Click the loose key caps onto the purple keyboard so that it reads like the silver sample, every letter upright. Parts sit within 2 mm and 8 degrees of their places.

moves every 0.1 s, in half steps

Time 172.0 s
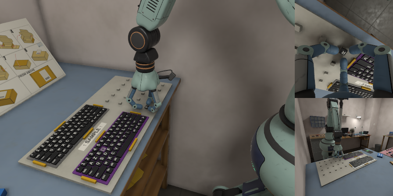C531 R501603404500600500465501406025t500480632i517510633m482510632e539466380

Ri495497500m504498500
Rt500504500i496498500m504498500
Ri496498500m504498500
Rt500504500i496497500m504498500
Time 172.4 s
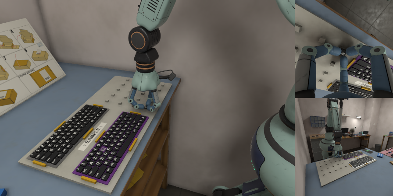C531 R501603404500600500465501406013t500485632i512507633m487508633e539466380

Rt500499500i499499500m501500500
R500500500t500501498i497498497m504498497
R500490500t500504497i494496495m506496495
R500480498
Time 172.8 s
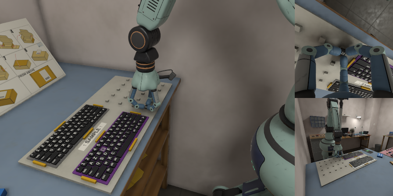C531 R501602404500600500465501406013t500485632i512506633m487507633e540465380

R492482485
R480490467
R459496441
R443498415498498500500
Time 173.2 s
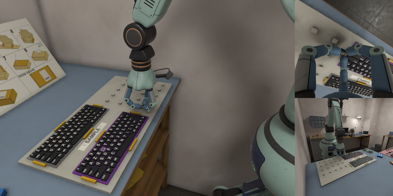C531 R497599397500600501465501406013t500485633i512506633m487507633e539464375

R435500400
R434500396
R436500396
R434500396500498502500
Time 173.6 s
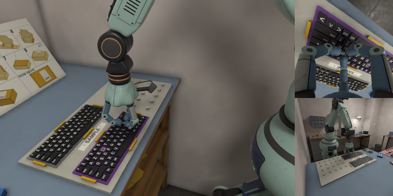C531 R482599374501600500466501406013t500485633i512506633m487507633e533467365

R440500406
R449500420
R462506443
R478510465
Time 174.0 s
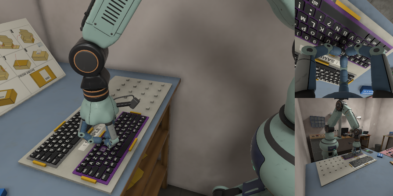C531 R471599357500600501467501406013t500485633i512506633m487507633e528471356

R490516485
R496520498
R500516502
hold
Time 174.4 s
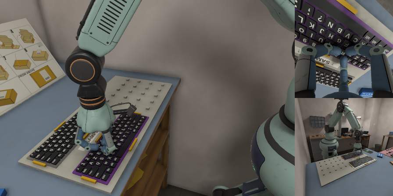C531 R470603355500600501467501406013t500485633i512506633m487507633e525473356

hold
R502500498
R502500496
R502500498
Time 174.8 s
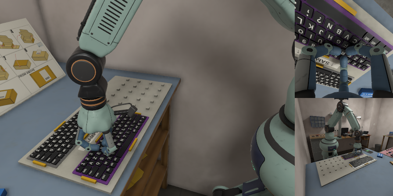C531 R470603355500600500467500406013t500485633i512506633m487507633e525473356

hold
hold
hold
Rt500499500i501501500m500500501
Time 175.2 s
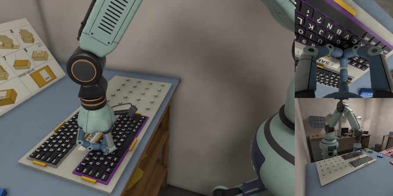C531 R470603355500600500467500406003t500489630i507503629m492504629e525473356

Rt500496502i506504503m496503503
Rt500490502i511507503m490506503
hold
hold
